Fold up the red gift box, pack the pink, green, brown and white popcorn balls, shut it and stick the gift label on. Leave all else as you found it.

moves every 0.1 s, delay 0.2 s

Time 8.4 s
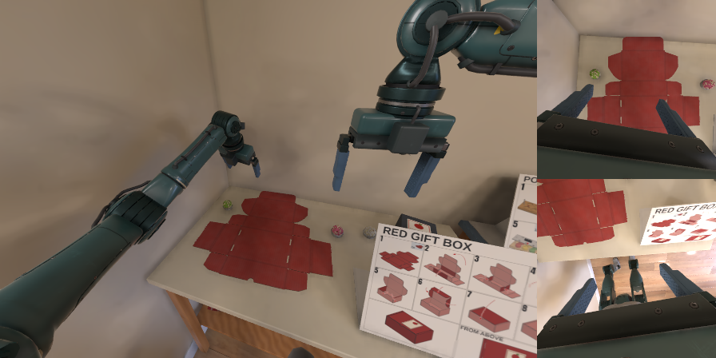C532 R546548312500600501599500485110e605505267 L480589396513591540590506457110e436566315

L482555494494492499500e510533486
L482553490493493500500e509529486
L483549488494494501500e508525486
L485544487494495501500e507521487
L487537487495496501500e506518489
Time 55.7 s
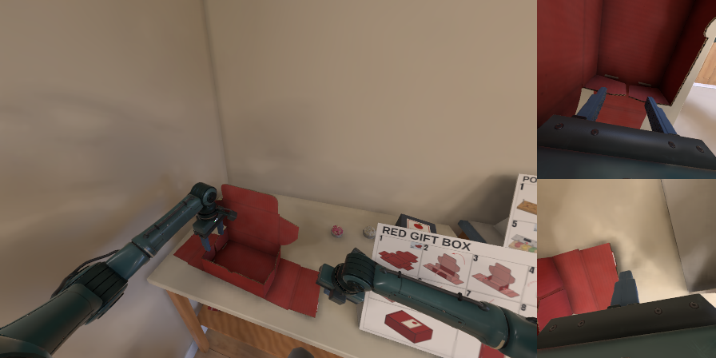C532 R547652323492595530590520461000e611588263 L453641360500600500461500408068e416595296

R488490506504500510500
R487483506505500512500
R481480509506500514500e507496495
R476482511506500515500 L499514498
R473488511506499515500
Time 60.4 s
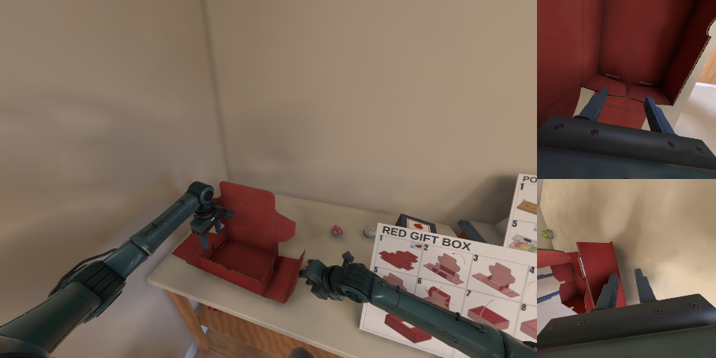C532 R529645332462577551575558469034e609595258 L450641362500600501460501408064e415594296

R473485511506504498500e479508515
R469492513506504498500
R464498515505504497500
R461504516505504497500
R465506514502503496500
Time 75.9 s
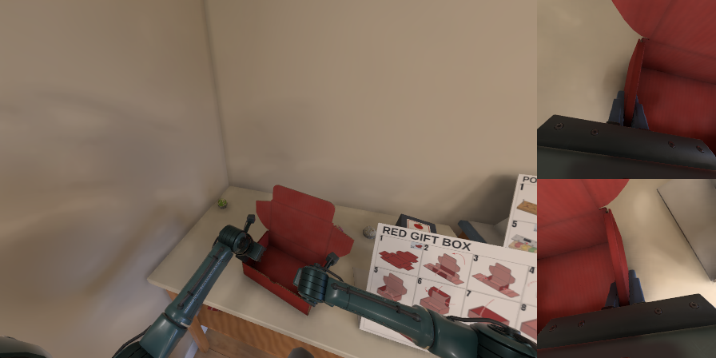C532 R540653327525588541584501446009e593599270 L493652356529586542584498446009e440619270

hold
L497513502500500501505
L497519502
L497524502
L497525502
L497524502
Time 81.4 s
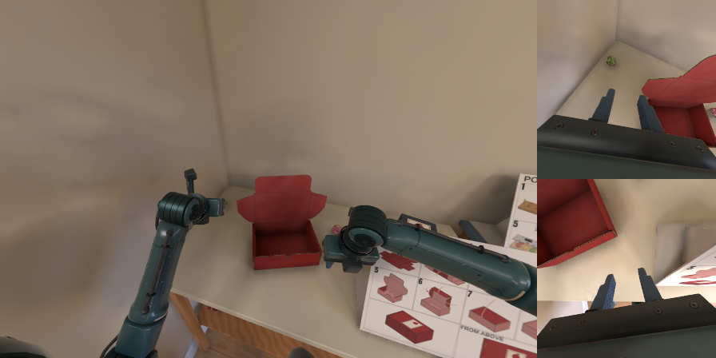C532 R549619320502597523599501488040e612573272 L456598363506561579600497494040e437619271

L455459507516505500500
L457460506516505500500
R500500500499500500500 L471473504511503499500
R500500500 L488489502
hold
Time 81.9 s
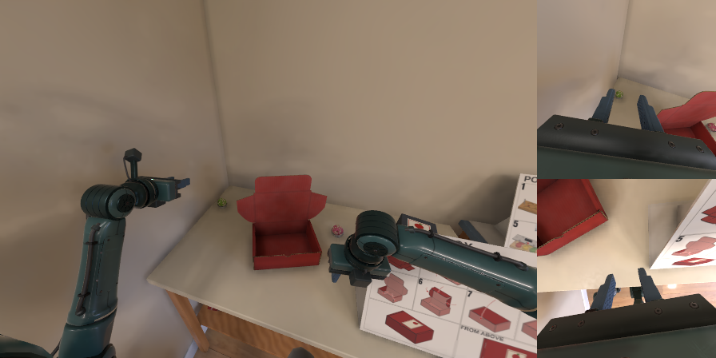C532 R550618312503598518599499484040e614573269 L433576367514535592599500485040e420615269

hold
L501501500500500500500
hold
hold
R500499499 L501501499
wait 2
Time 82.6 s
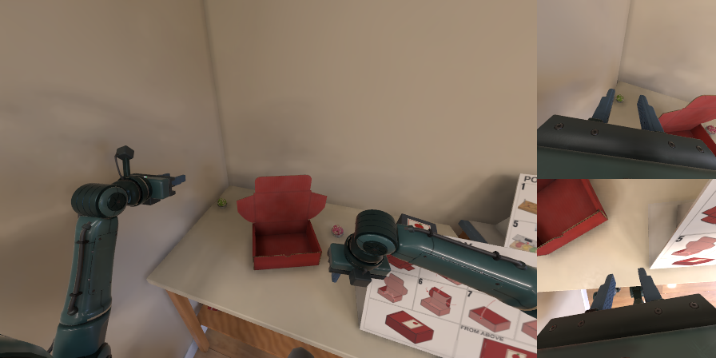C532 R550618313503598517599499484040e614573269 L432575367515534593599500484040e419615269

hold
B500500498
B501500492
B503499482
B504499471
B505498460
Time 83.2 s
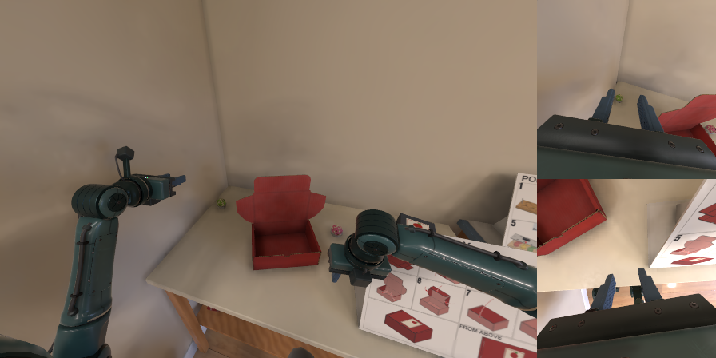C532 R550617312503598517599499484040e614573269 L432576367515534593599500484040e419615269

B507498451
R500500500 B508498442
B509497435
B510497430
B510497426
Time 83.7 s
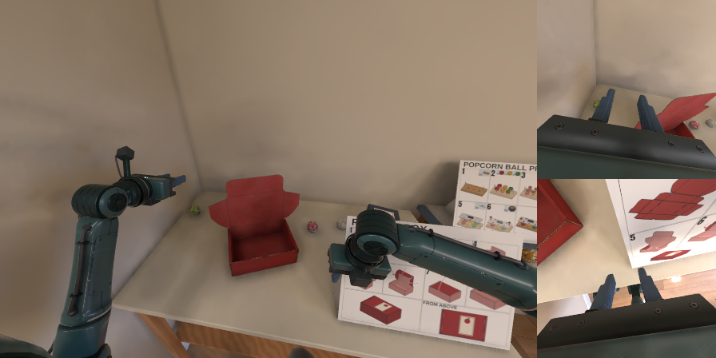C532 R550617312503598517599499484040e614573269 L432576367515534593599500484040e419615269

B510496422
B511496420
B511496421
B511497423
B510497426
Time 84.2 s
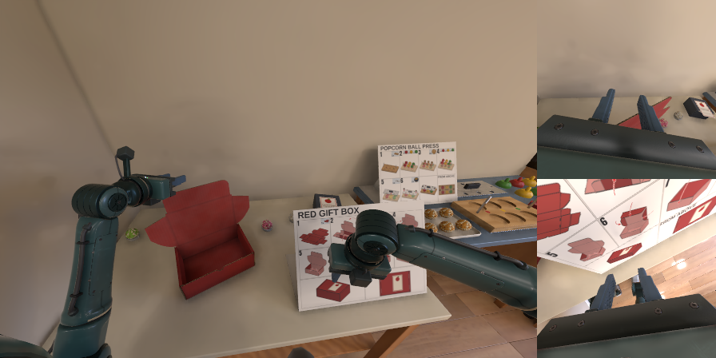C532 R550617312503598517599499484040e614573269 L432576367515534593599500484040e419615269

B509497431
B508497437
B508497444
B507498453
B505499462
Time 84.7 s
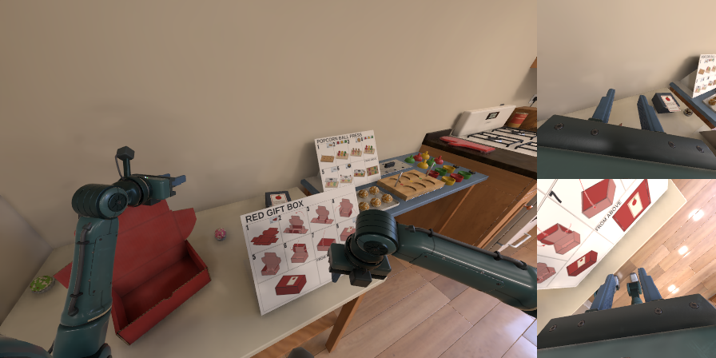C532 R549617312503598517599500484040e614573269 L432576367515534593599500484040e419615269

B504499472
B502499483
hold
hold
hold
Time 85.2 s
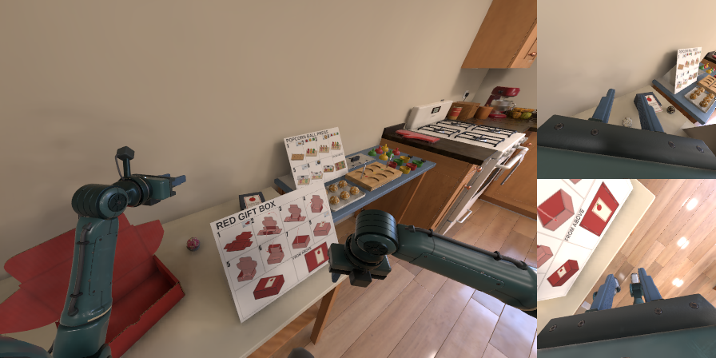C532 R549617312503598517599500484040e614573269 L432576367515534593599500484040e419615269

hold
hold
hold
Le483495496
Le467489492
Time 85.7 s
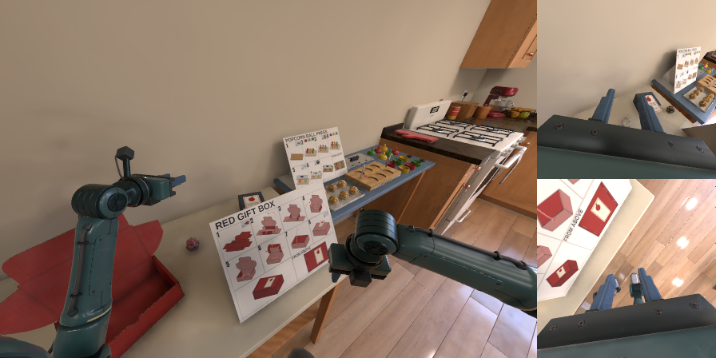C532 R549617312503598517599499484040e614573269 L432576367515534593599500484040e419615269

Le463484491
Le465482491
Le466480492
Le467478493
Le469476493
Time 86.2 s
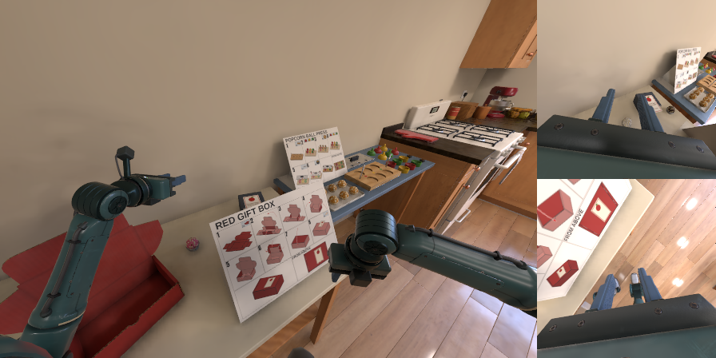C532 R549617312503598517599499484040e614573269 L432576367515534593599500484040e404609266

Le473477494
hold
hold
L500504500498499500524
L498526500490495502500
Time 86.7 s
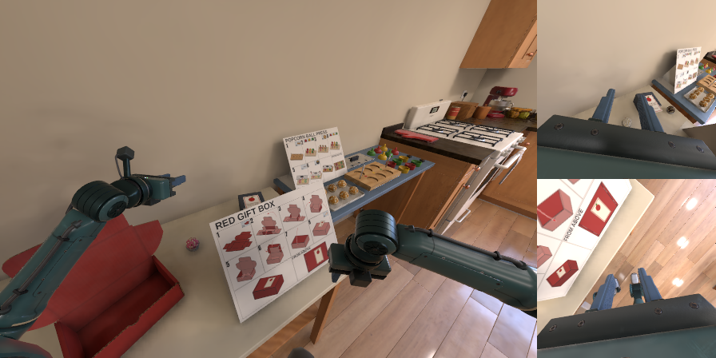C532 R550617312503598517599499484040e614573269 L432576367515534593599500484040e390598263

L497549500482491504500
L496560500478489504500
L496561499477489504500
L496560498476489504500
L497559498476489504500
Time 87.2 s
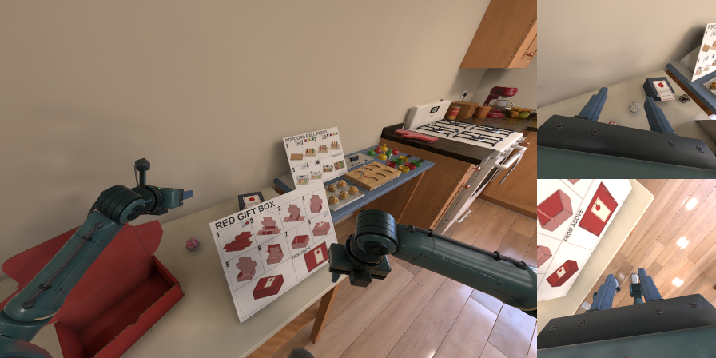C532 R550617312503598517599499484040e614573269 L431593367503554584600502495064e393600266

L497559497476489504500
L497559497476489505500
L497558496477489505500
L498553496479489504500
L499532497487493502500
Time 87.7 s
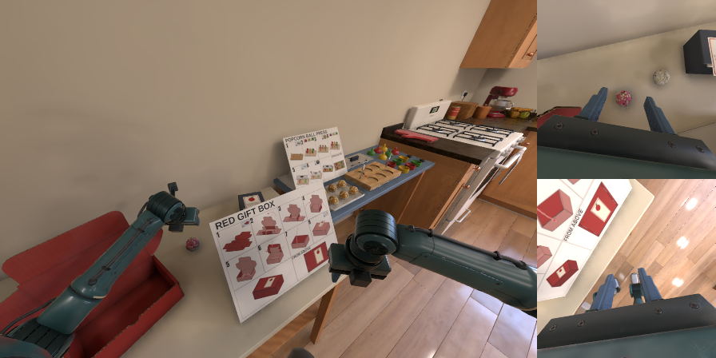C532 R549617312503598517599499484040e614573269 L429626365483585551598512512064e404603276

L500510499495498501500
hold
L500500500
L499503501
L497516504
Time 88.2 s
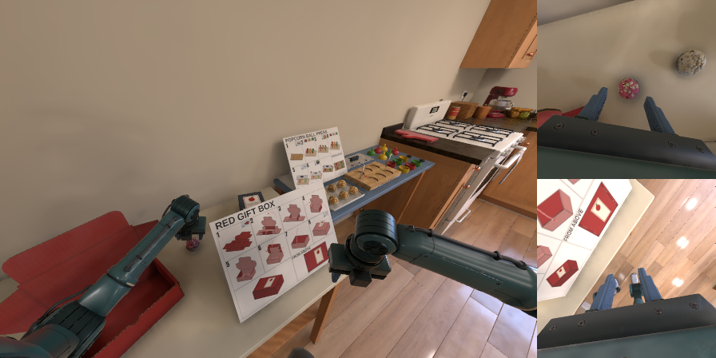C532 R549617312503598517599499484040e614573269 L429641364475592530596520519064e411604281

L496529506
L495532508
L494526508
L496514505
hold
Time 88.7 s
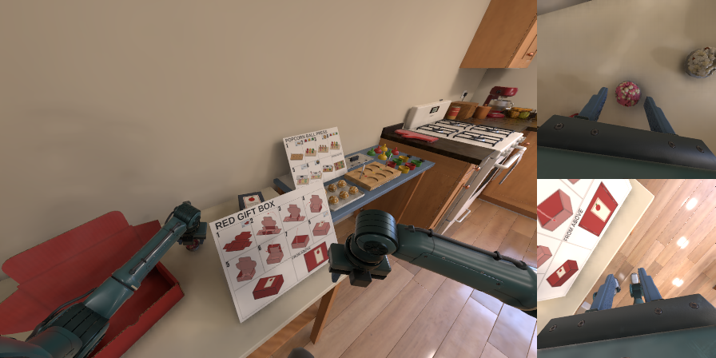C532 R549617312503598517599499484040e614573269 L427651366475592530596520519064e413606281

L500500500
hold
hold
hold
L499499500
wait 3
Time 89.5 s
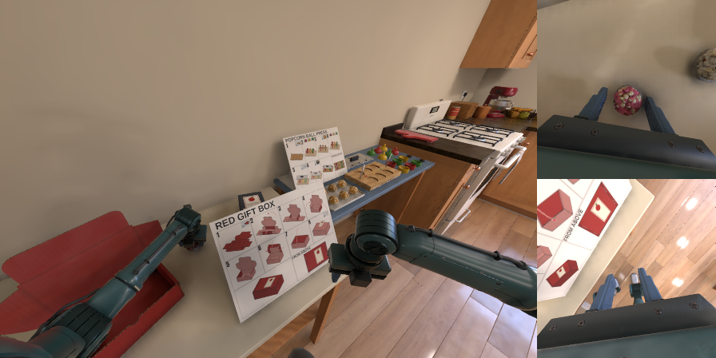C532 R550617312503598517599499484040e614573269 L426654368475592530596520519064e413606281

L499500500500500500496
hold
L500500500500500500496
L500500500500500500496
L500500500500500500496
L500500500500500500496
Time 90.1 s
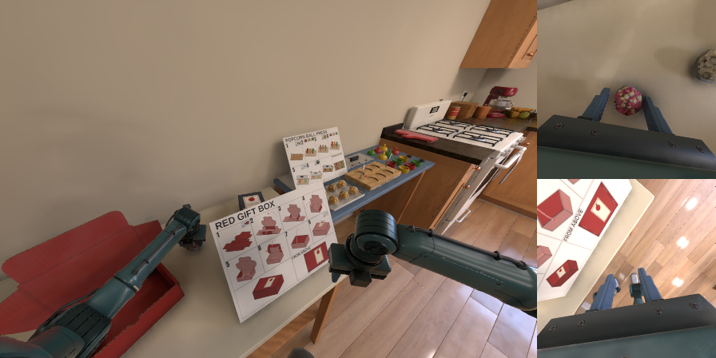C532 R550617312503598517599499484040e614573269 L426654368475592530596520519058e413606281

L500500500500500500496
L500500500500500500496
L500500500500500500496
hold
L502487496501499499496
L505464487503498499500e486497493
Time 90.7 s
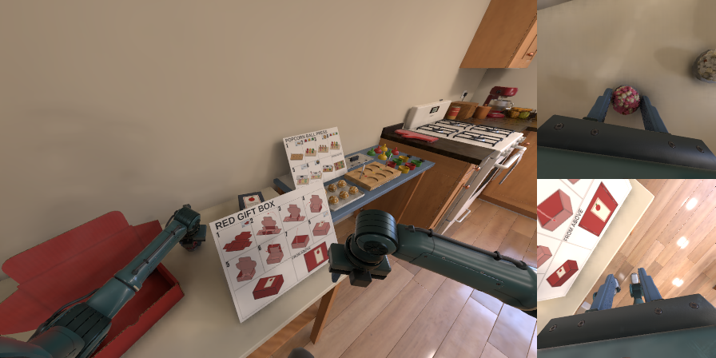C532 R549617312503598517599499484040e614573269 L426654367475592530596520519049e413606281

L505453474507497498500
L501459460510495496500
L493469450509492494500
L482476447507490494500
L472481448504488493500
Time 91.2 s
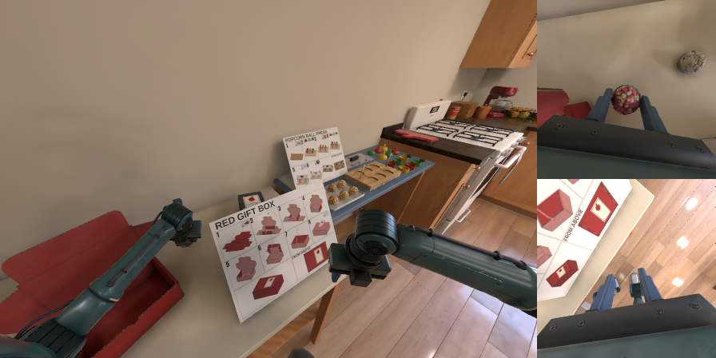C532 R549617312503598517599499484040e614573269 L427637357477590538596514525048e405606272

L464485451502486491500
L459488454502483490500
L456490455502479491500
L455497454500477493500
L455506453496476497500
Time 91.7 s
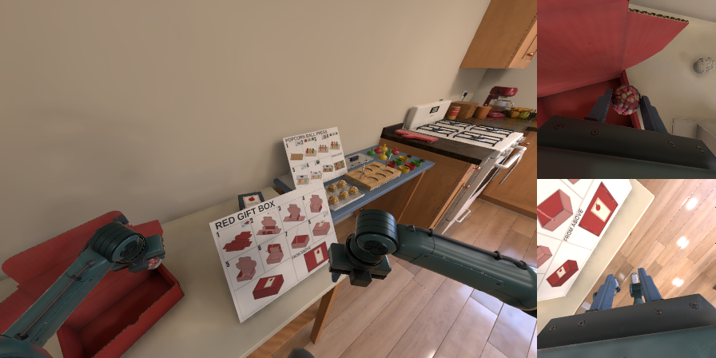C532 R550617312503598517599499484040e614573269 L411627330481589541588497548048e392604245

L459520457494478501500
L466536466494483503500
L476546479495490503500
L486548494497496501500
L492542502
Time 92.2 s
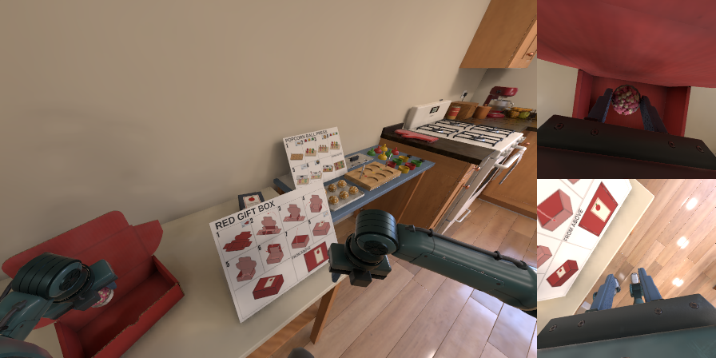C532 R550617312503598517599499484040e614573269 L389634308471592527563497578048e396605223

L496532503
L498519501
L499508500
hold
L500504499499500500506
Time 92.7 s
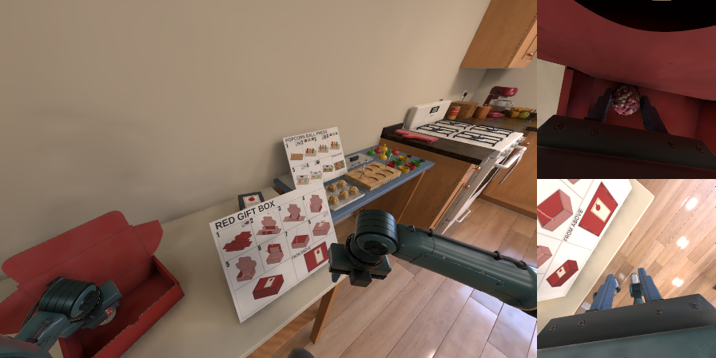C532 R549617312503598517599499484040e614573269 L384653307469592524560500580049e400607220

hold
hold
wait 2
L500500500500500500500
hold
hold
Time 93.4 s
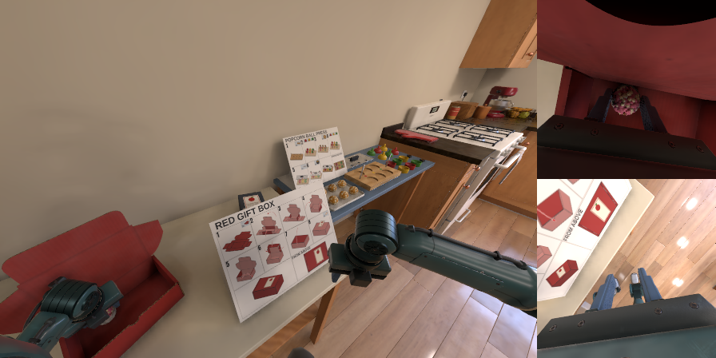C532 R549617312503598517599499484040e614573269 L384653308468592524560500580048e400608220

hold
L500501500500500500516
L499502499500500499500
L499502498
hold
hold
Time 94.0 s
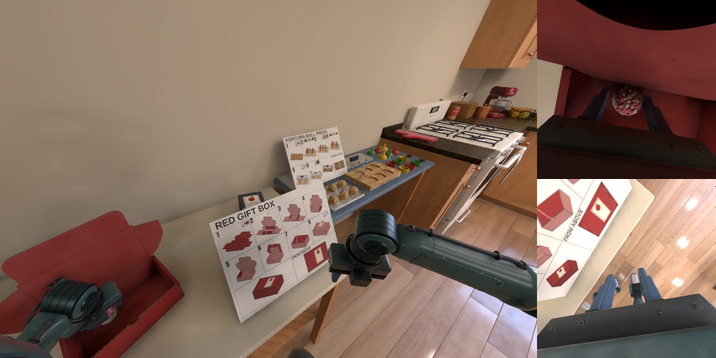C532 R549617312503598517599499484040e614573269 L384653307469592524560500580063e400608220

L500500500500499500500
L501490499
L505466497
L509446497500501500500
L514442501500502500500
L521454512500504499500e486496527
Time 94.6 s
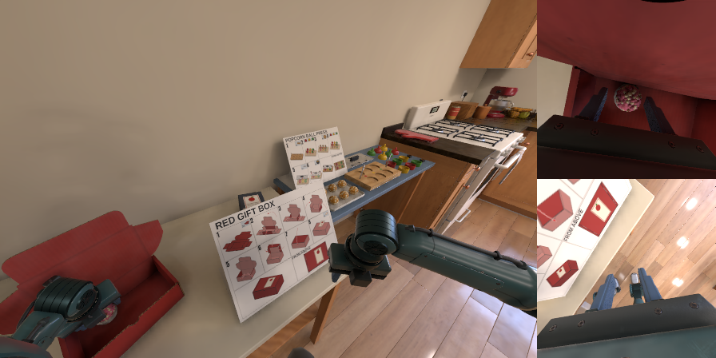C532 R550617312503598517599499484040e614573269 L385647306469592524560500580064e400607220

L531478531501507499500
L538496547501510499500
L539502554502510498500
L537503555503509498500
L537504555503508498500
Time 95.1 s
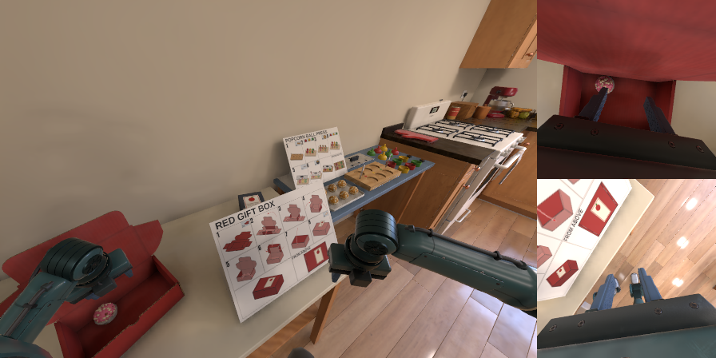C532 R550617312503598517599499484040e614573269 L399629318473592528568498574064e394606237

L537506556503508498500
L538508556503508497500
L538510555503509496500
L539511554503509495500
L539512554503509495500
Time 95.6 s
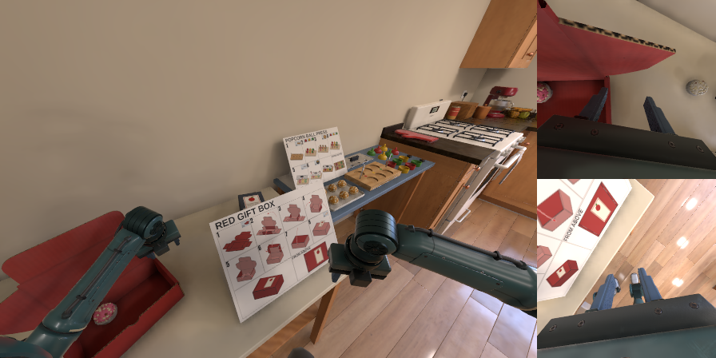C532 R549617312503598517599499484040e614573269 L419632347481592535578492562064e403609264

L539512554502509495500
L539512553501509495500
L539510553500510495500
L533507545499509495500
L519503525
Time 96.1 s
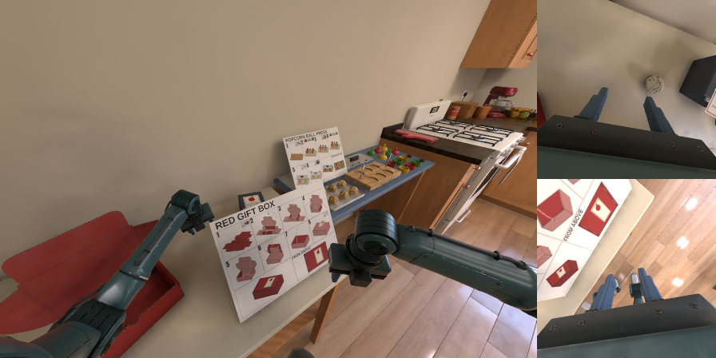C532 R549617312503598517599499484040e614573269 L440638376495592539586484549064e420606286

hold
hold
hold
hold
hold
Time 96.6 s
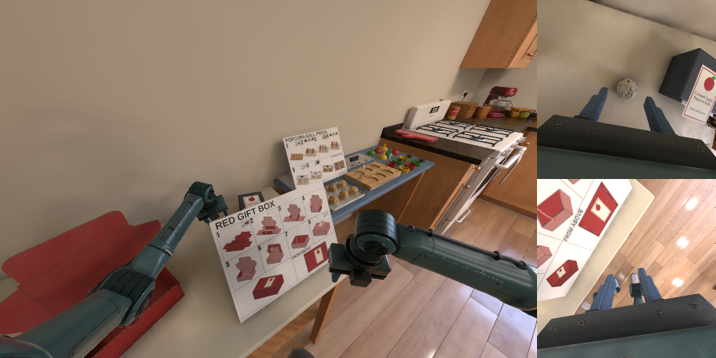C532 R549617312503598517599499484040e614573269 L450640388502592539589481542064e429600295

L500501501
hold
hold
hold
L502515504
L504530508
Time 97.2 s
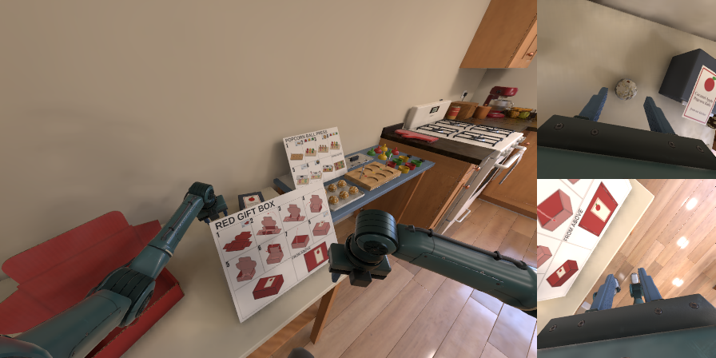C532 R549617312503598517599499484040e614573269 L449641388502592539589480542064e429600295

L503534511
L501527511
L500515506
hold
hold
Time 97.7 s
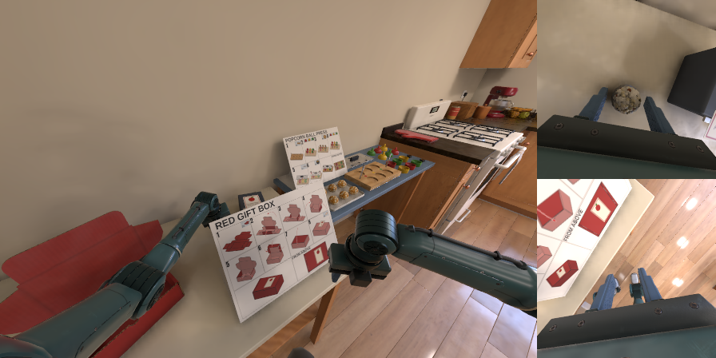C532 R550617312503598517599499484040e614573269 L451654392502592538589481542064e434599298

hold
L499501500
L500501500500500500496
L500500500
L500500500500500500496
L500500500500500500496
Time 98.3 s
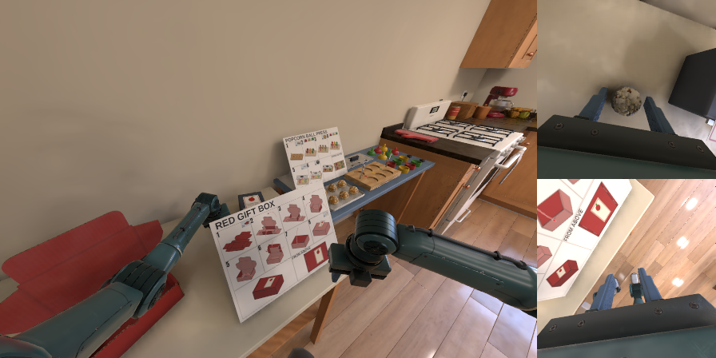C532 R549617312503598517599499484040e614573269 L451655393502592539589480542062e434598298

L500500500500500500496
L500500500500500500496
L500500500500500500496
L500500500500500500496
L500500500500500500496
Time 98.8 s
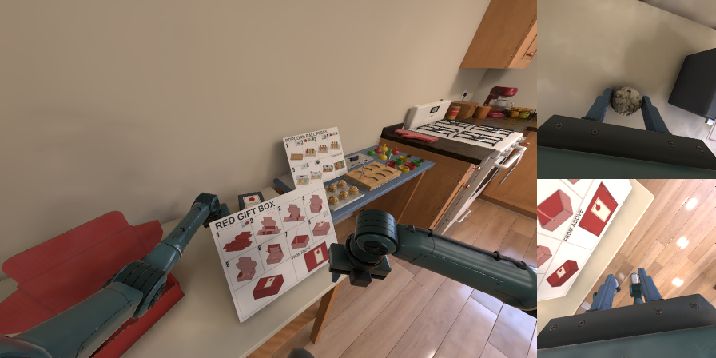C532 R549617312503598517599499484040e614573269 L451655393502592539589480542052e434598298

hold
L497489494500500501496
L493469483500500502500
L485462468501500504500
L476472454501500506500e462518466
L471482446501500507500e458516460
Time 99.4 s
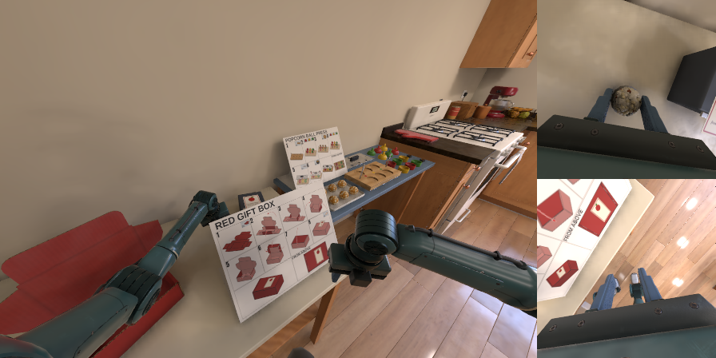C532 R549617312503598517599499484040e614573269 L449648389501592539589482542048e431601295

L471485444501499506500
L471485444500499505500
L470485444500499504500
L467486445499499502500
L464488447498499500500
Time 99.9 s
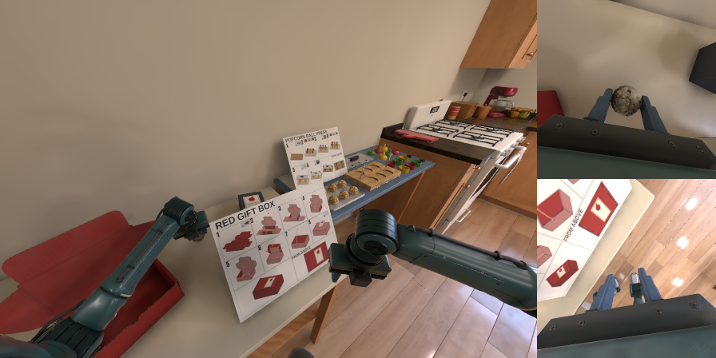C532 R549617312503598517599500484040e614573269 L434636362490590542590490542048e410608274

L461491449497500499500
L458495451496501500500
L458505459495501503500
L461521470496501506500
L471536484497500505500
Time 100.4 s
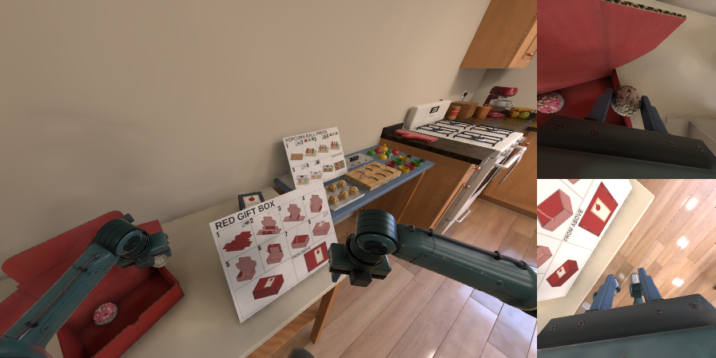C532 R550617312503598517599500484040e614573269 L414630334489591539590492543048e392604247

L484545497
L493543505500500501500
L497533505
L499519503
L500508501
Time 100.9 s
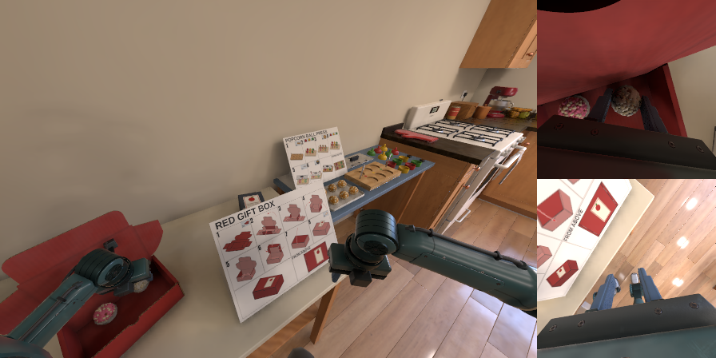C532 R550617312503598517599499484040e614573269 L401649327484592535591500542048e391603236

hold
hold
L500501501500500500500
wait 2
L500501500
L500500500
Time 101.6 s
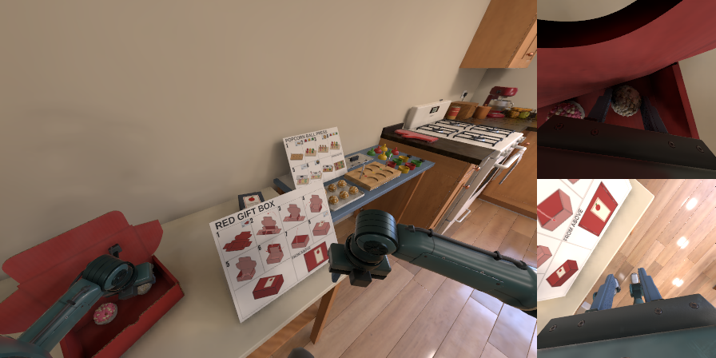C532 R549617312503598517599499484040e614573269 L400653328484592536591500542048e392604236

hold
hold
hold
L500500500500500500516
L500501500
L501503500
L501503499499500500500
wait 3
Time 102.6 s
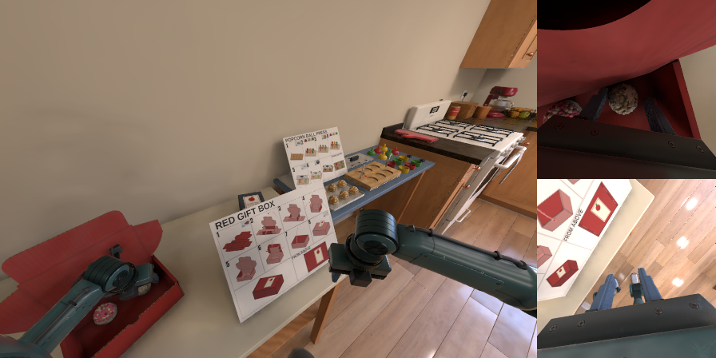C532 R549617312503598517599499484040e614573269 L401654327484592535591500542064e392604236

L501484498
L503459494
L502444489
L500443484500500499500
L491454473500500498500
